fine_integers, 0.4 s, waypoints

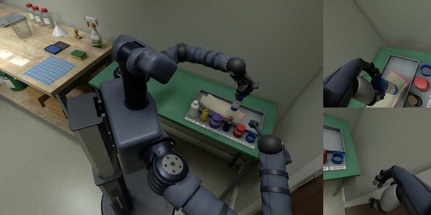R 509 -264 149, 0 0 -100, 100 -9 0, 32, tips 15 23 124, 24 70 125, 7 71 125, -10 40 66, -22 39 60. L 585 43 209, -1 0 -100, -100 -10 1, 31, tips 15 -25 124, 24 -70 125, 6 -70 125, -10 -43 56, -22 -42 51. Base. Camera -46 -420 867, 27 60 -75, 93 -37 3
50899,-26439,14881,-23216,-21155,-19,3211,1485,2322,12426,2404,6987,12481,651,7078,12549,-1005,4036,6605,-2153,3877,5977,58519,4292,20914,23220,-21101,-153,3055,1518,-2461,12422,2401,-7002,12538,627,-7031,12529,-992,-4337,5581,-2152,-4156,5082,0,0,0

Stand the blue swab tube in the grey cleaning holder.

50867,-26449,14827,-23209,-21152,-30,3236,1424,2384,12427,2402,6993,12479,648,7105,12548,-1012,4067,6590,-2161,3874,5950,61847,-9375,17679,21265,-23100,58,1557,1609,-3622,12119,2316,-6471,12424,600,-6492,12350,-1025,-4281,5591,-2073,-4080,5166,0,0,2
